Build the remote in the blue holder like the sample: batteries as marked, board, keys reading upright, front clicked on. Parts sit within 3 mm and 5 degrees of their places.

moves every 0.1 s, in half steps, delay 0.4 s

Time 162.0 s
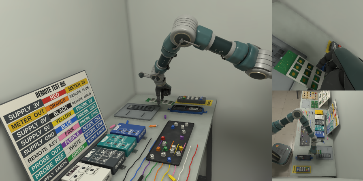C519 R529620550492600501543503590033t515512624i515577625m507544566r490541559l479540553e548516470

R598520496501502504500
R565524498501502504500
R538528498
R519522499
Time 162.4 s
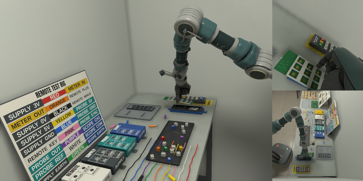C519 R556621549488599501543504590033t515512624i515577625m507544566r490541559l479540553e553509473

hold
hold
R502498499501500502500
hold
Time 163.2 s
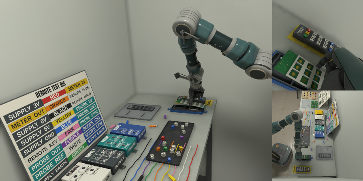C519 R571627548485599502544505589033t515512624i515577625m507544566r490541559l479540553e552511482

R499502498
hold
hold
hold
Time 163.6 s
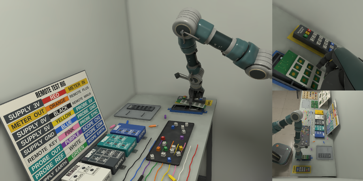C519 R571627548484599502544505590033t515512624i515577625m507544566r490541558l479540553e552511482

R485500506
R469504512
R468506513499500498500
R480508510
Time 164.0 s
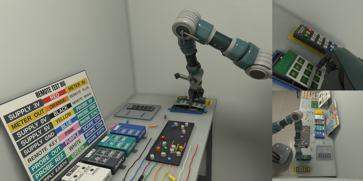C519 R570628548484599502544505589033t515512624i515577625m507544566r490542558l478541553e552512481

R494512505
R501514502
R503510500501494502500
R502504499503488500500
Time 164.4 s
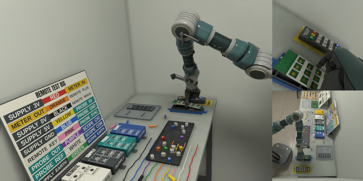C519 R565629550485599501544505589033t515512624i515577625m507544566r490542558l478541553e551513481

R500502497508490497500
R500502497510496493500
R500504497508502494500
R503504498502504496500
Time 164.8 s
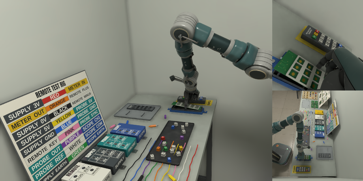C519 R564631551485599501542505591033t515512624i515577625m507544566r490542558l478541553e550515482

R506502498500504497500
R508502497498502497500
hold
hold
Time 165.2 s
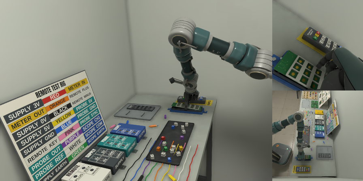C519 R564632551488599506540499592033t515512624i515577625m507544566r490542558l478541553e546520477

hold
Rt500503500i500496500
Rt499500500i500500501
Rt500499500i500501500
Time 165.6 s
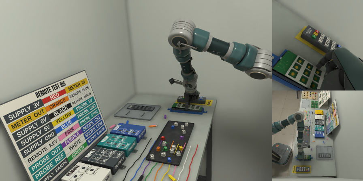C519 R565632550490599505541499591033t516512624i515577625m507544566r490542558l478541553e546521476

Rt500498500i500501500
Rt500498500i500502499
Rt500497500i500503500
Rt500498500i500505500m500500503r500500502l500500502
Rt499500500m500500505r500500503l500499504
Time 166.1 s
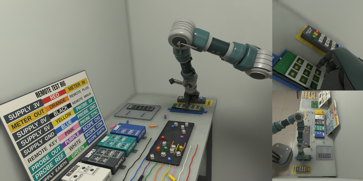C519 R565632550490599505541499591035t516511624i515578626m507544566r490542558l478541553e546521476

Rm500500506r500500504l500499503
Rm500500505r500500503
R503488500l500500502
R503470500m500500502r500500502
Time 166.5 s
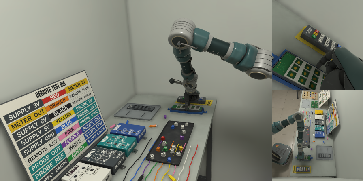C519 R565632550490599505541499591039t516508624i515582626m507544567r490542559l478541554e546521476

R503464500r500500502
R504478499l501500501
Rr500499501
Rr500499501l501499501
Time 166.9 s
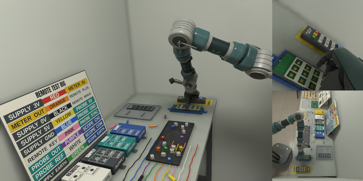C519 R565631550490599505541499591039t515509624i515583626m507544573r490542563l478540557e546520476

hold
R502496499t501502500i500498500r500499501
R502486499t501508500i500492500
R502476499t500511500i500488500
